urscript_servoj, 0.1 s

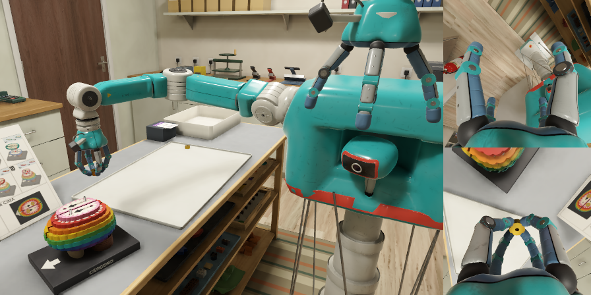R joints -24 94 22 78 -84 89 -86, 285 -700 170, -1 -1 -100, -37 -93 1, 18, tips 0 -16 122, 16 0 122, 0 15 122, -15 0 122. L joints 123 19 -62 55 -69 114 -20, 418 -18 457, 0 0 -100, 0 -100 0, 126, tips 0 73 123, 73 0 123, 0 -73 123, -73 0 123. Torso joints 415. Base. Camera 865 -6 550, -84 -42 -35, -45 89 1
servoj([-0.4147, 1.6430, 0.3839, 1.3578, -1.4700, 1.5565, -1.4939]) # right
rq_move(219) # right
set_thumb([0.000, -0.016, 0.122]) # right
set_index([0.016, 0.000, 0.122]) # right
set_middle([0.000, 0.015, 0.122]) # right
set_ring([-0.015, 0.000, 0.122]) # right
servoj([2.1521, 0.3384, -1.0828, 0.9585, -1.1988, 1.9914, -0.3438]) # left
rq_move(0) # left
set_thumb([0.000, 0.073, 0.123]) # left
set_index([0.073, 0.000, 0.123]) # left
set_middle([0.000, -0.073, 0.123]) # left
set_ring([-0.073, 0.000, 0.123]) # left
set_torso([0.415])
set_base([0.000, 0.000, 0.0000])

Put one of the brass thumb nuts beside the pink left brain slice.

servoj([-0.1410, 1.6840, 0.1130, 1.3263, -1.4439, 1.5495, -1.7884]) # right
rq_move(248) # right
set_thumb([0.000, 0.012, 0.100]) # right
set_index([-0.025, 0.002, 0.083]) # right
set_middle([0.000, -0.025, 0.084]) # right
set_ring([0.025, 0.002, 0.084]) # right
servoj([2.1532, 0.3379, -1.0827, 0.9558, -1.1984, 1.9928, -0.3451]) # left
set_base([0.000, 0.000, -0.0002])
